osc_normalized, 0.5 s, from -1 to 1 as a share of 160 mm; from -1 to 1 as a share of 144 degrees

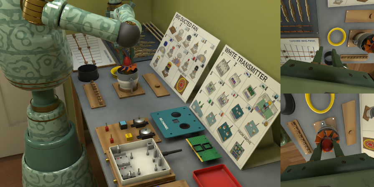R 380 -64 146, 0 -1 -100, 100 -5 0, 35. L 392 151 195, 0 -1 -100, -24 -97 1, 28. Base. Camera 1 -1579 859, 24 84 -49, 95 -29 -3

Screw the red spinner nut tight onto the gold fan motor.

[0.000, 0.000, 0.000, -0.001, 0.002, -0.002, 0.09, 0.000, 0.000, 0.000, 0.000, 0.000, 0.000, 0.48, 0.000, 0.000, 0.000]
